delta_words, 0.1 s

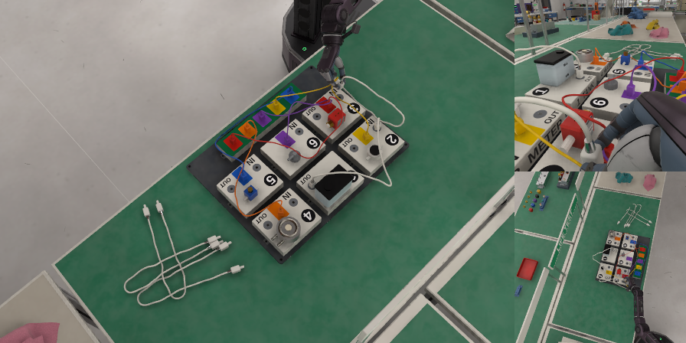R 176 1377 963, 44 74 -51, -72 -5 -69, 4, tips 13 28 104, 13 51 105, 6 38 52, -8 36 47, -18 35 43. Base. Camera 1486, -5 90 44, 100 5 0

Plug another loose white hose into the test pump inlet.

R right 2 down 27 near 3 cw 1 tipright 2 close 4t502513496i502487496m500500500r500500500l500500500 B500500500
